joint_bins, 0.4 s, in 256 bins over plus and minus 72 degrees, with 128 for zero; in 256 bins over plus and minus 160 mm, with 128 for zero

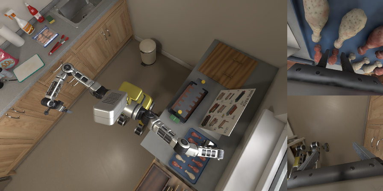R joints 23 114 -16 109 114 -90 11, 308 -458 178, 0 0 -100, 0 -100 0, 110. L joints 131 68 95 54 36 92 -24, 24 660 34, -4 -48 -87, 100 -8 0, 36. Torso joints 288. Base. Camera 174 359 1281, -24 -23 -94, -48 87 -9

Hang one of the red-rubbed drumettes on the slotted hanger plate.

128 128 128 128 128 128 128 255 127 129 130 128 127 127 129 84 128 128 128 128
